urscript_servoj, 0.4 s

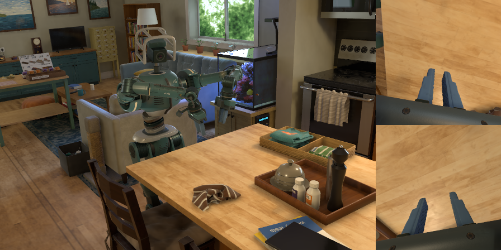R joints 115 23 -115 78 126 -71 -33, 529 -71 182, 0 24 -97, -98 18 5, 40. L joints 106 29 -97 83 113 -86 -35, 502 93 194, -6 -20 -98, 100 3 -7, 15. Torso joints 459. Base. Camera 1923 -1150 843, -77 55 -33, 60 80 -5
servoj([2.0095, 0.3938, -2.0082, 1.3652, 2.1918, -1.2475, -0.5789]) # right
rq_move(163) # right
servoj([1.8524, 0.5091, -1.6959, 1.4503, 1.9786, -1.4923, -0.6075]) # left
rq_move(221) # left
set_torso([0.459])
set_base([0.000, 0.000, 0.0000])

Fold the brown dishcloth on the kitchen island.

servoj([2.0222, 0.4368, -2.0852, 1.3637, 2.1584, -1.1466, -0.3950]) # right
set_base([0.000, 0.000, 0.0001])
